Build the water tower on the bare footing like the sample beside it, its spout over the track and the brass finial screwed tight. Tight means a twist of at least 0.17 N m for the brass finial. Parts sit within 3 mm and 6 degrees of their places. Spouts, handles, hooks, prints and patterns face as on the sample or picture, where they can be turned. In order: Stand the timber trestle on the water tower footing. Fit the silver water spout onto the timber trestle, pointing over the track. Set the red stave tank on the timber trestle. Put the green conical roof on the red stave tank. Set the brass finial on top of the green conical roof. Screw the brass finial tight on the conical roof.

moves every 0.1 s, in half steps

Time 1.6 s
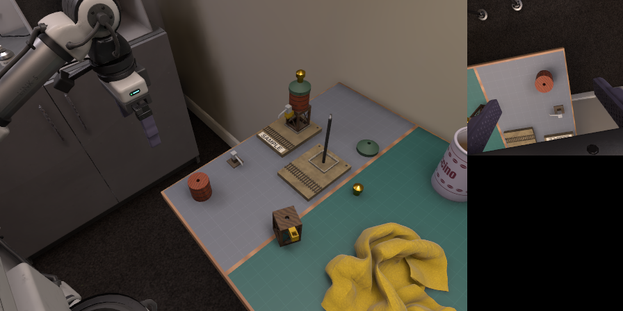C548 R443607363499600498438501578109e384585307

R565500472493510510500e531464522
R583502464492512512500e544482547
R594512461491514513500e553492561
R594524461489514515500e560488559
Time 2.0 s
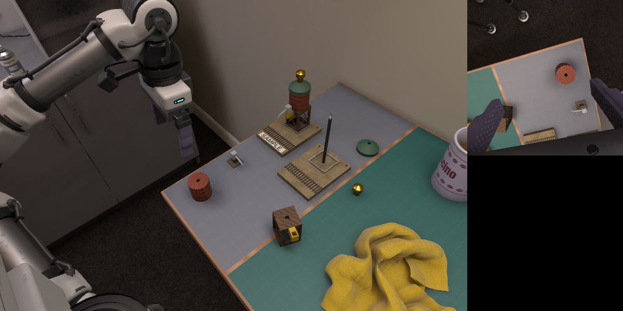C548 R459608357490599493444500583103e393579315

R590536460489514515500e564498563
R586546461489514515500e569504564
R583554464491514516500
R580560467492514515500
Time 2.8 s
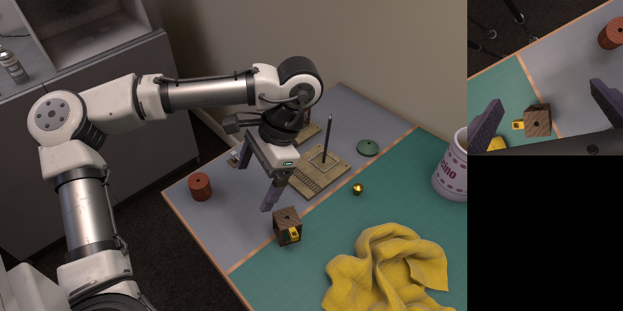C548 R497633341462591486464500593103e426581340

R573560469495514514500e601522537
R568558472494512513500e597524530
R554546479496510510500
R537530485499506507500
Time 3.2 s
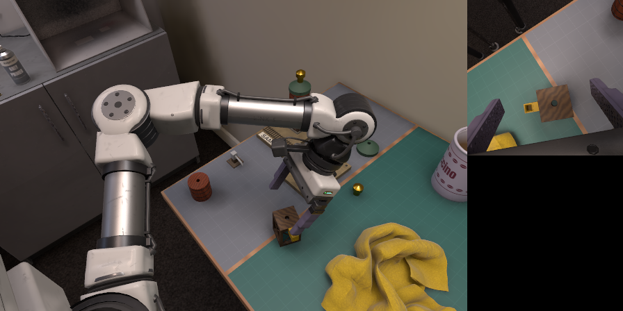C548 R509644336453587486472501596103e447585346

R518514492
hold
hold
hold
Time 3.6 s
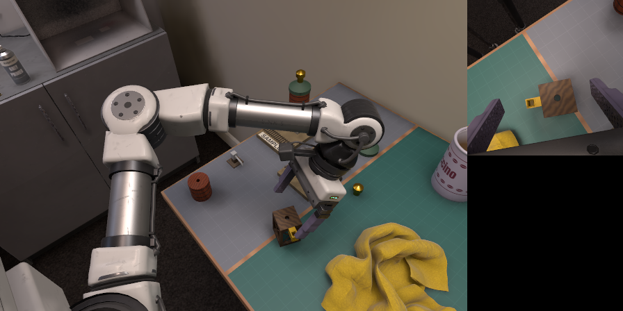C548 R512646335452586486473500596103e450586347

R500516500
R500536500
R499548501e504506501
R499552501500502500476e505490497
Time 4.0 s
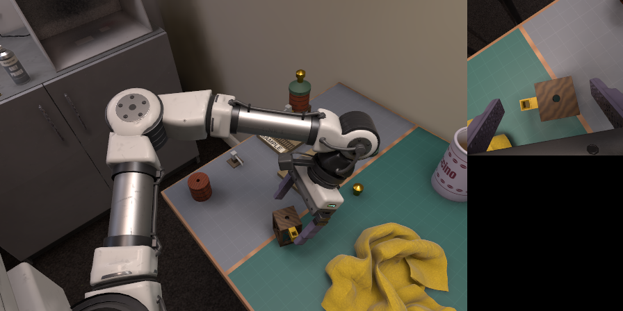C548 R512654335452586486473500596103e451588348

R497546500e506498500
R497538500e502512504
R500522500e500510503
R500508500e501504501
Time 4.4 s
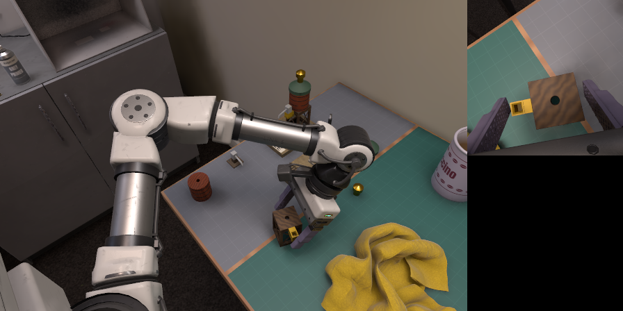C548 R511660335452586487473500596080e452589348

hold
hold
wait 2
R500498500500500500497
hold
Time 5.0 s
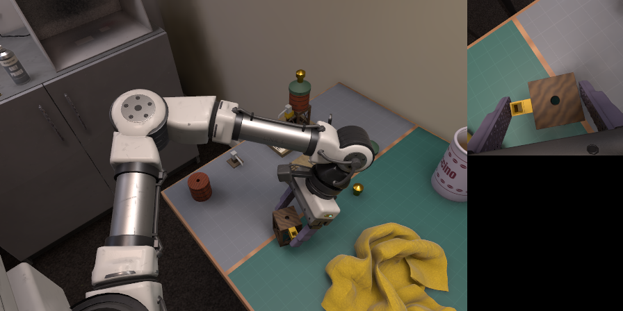C548 R511660335452586487473500596079e452589348

R500500500
hold
R500500500500500500497
hold
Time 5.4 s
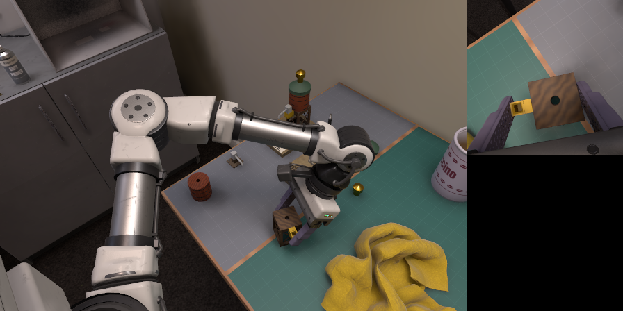C548 R511660335452586487473500596073e452589348

R500500500500500500497
hold
R500500500500500500497
hold
R501490501
R503474503500502500500
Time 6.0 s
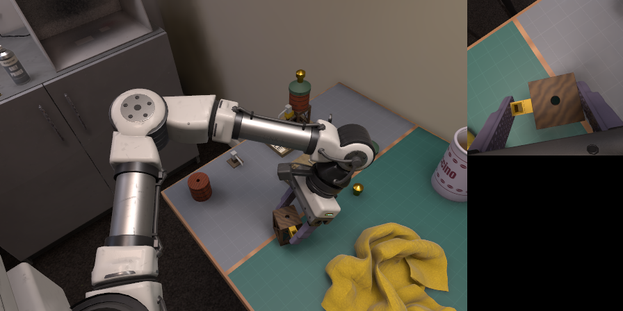C548 R511659335452586487474500596072e452589348

R506452514500510500500
R515434535500526500500e512470489
R523422553500538500500e522466487
R527418559499542501500e526468489
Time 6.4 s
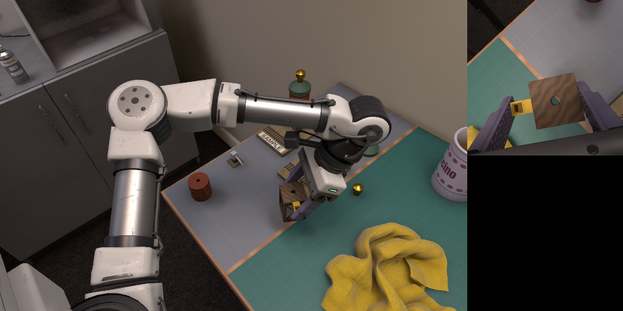C548 R515644344450587497494501600072e454583346

R529418561500544500500e526470489
R530420562500546500500e523462483
R532420561500546500500e524452476
R533418562500546500500e521450473
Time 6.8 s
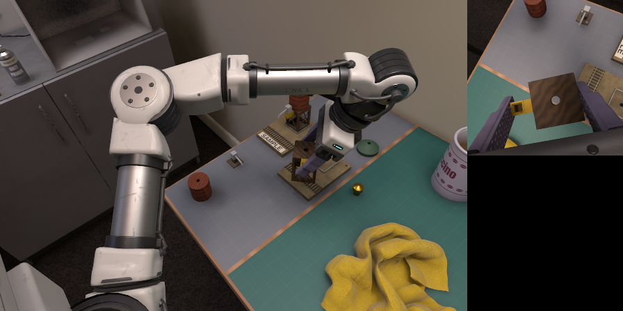C548 R522626357452587512528501596072e459575342

R533422565501546499500e523460477
R535426569503548500500e520474483
R540436576501548501500e526486489
R546448581500550500500e529496494
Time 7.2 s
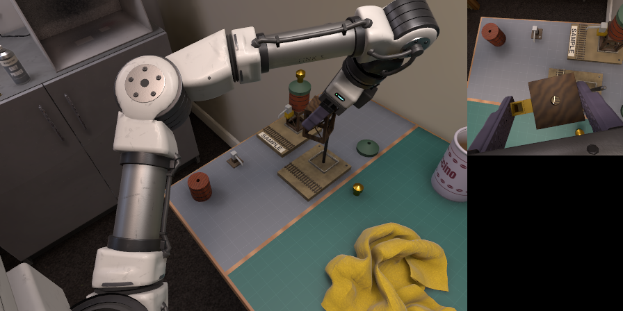C548 R530611373459587528559501581072e465569338

R546472584500548500500e527506500
R546502581501542499500e526518507
R536530565501530499500e518524510
R520554537501518499500
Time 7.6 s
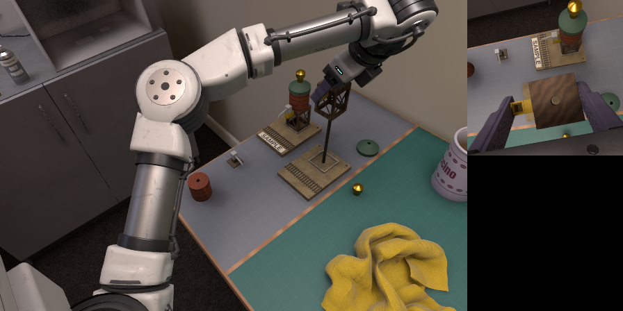C548 R538612388469587538578501562072e470572339

R508566515
R502570504
R500564500
R501552499e496516507
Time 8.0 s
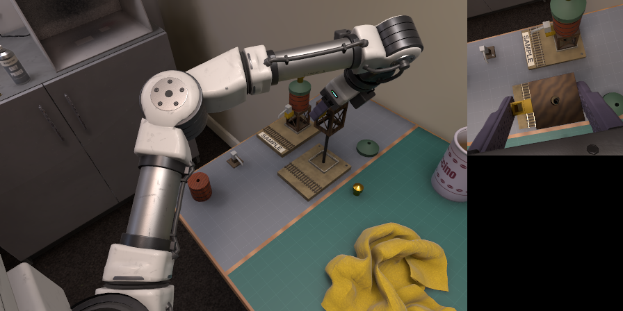C548 R539627389470587539580501561072e469578343

R501534499
R501512499500502500500
hold
R499500501500500500500
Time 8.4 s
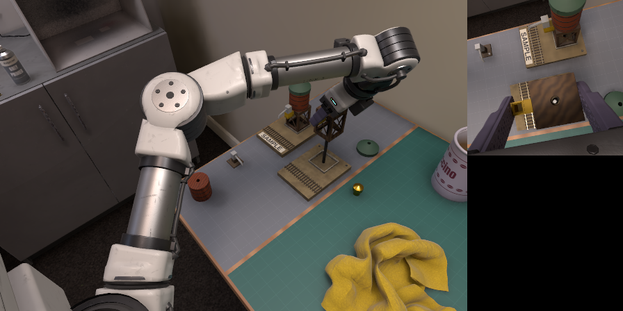C548 R539629389470587539580501560072e469579343

hold
hold
R499500499
R500504497
R501506496
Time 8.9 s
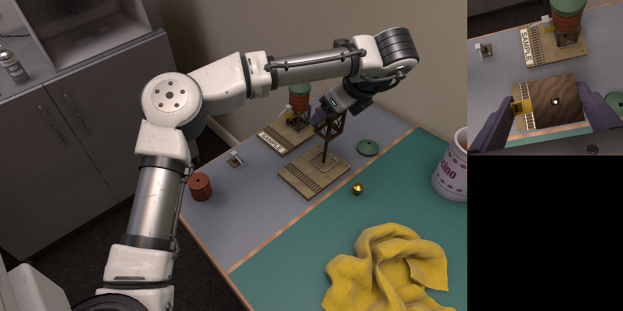C548 R538630388470587539580501560072e468580343

R500510497
R500510500
R500510500
R500510500
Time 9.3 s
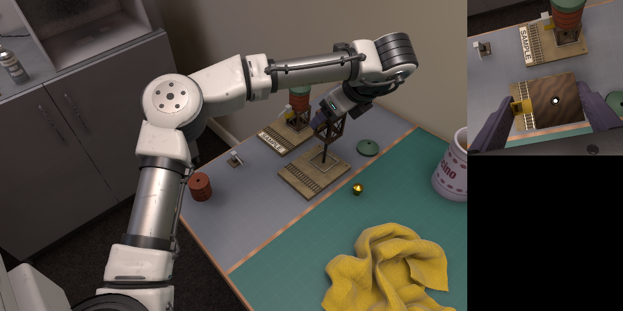C548 R539632388470587539580501560072e468581344

R500512500
R500512500
R500510500
R500508500
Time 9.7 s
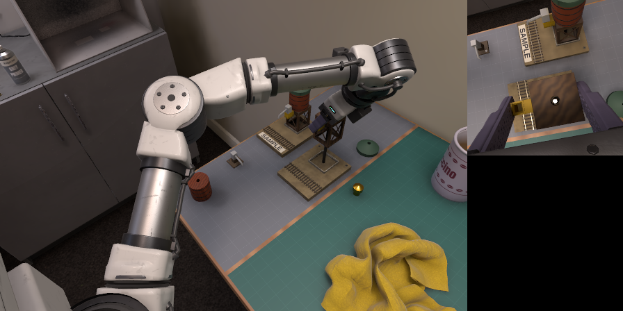C548 R539634388470587539580501560072e468582344

R500506500
hold
hold
hold
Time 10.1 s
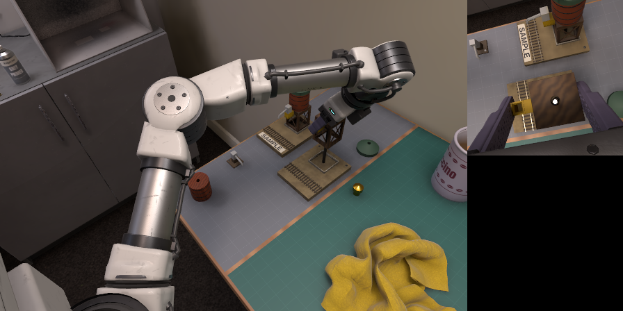C548 R539635388470587539580501560072e468582345

R501516499
R501536499
R500554500e500520508
R499562501e500522508
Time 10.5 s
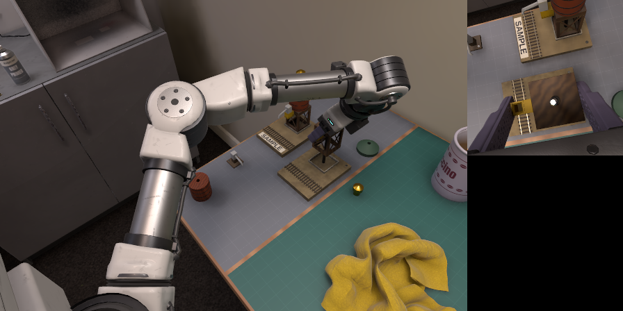C548 R539644388470587539580501560072e468585346

R500562500
R501558499
R500542500
R499526499
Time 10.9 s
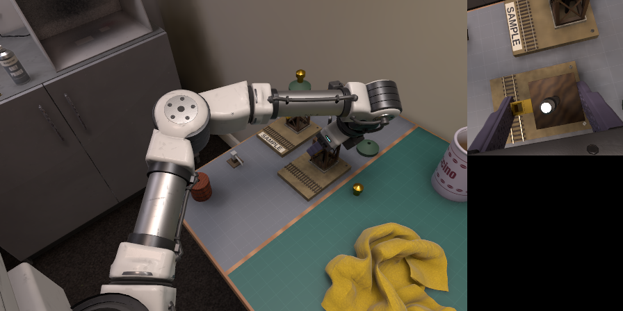C548 R539655388470587539580501560072e468591348

R499516499
R500514500
R500510500
R500504500
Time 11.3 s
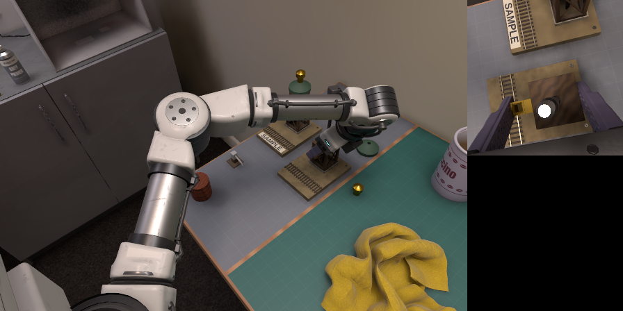C548 R539657388470587539580501560072e468592348

hold
hold
R500500500500500500522
hold
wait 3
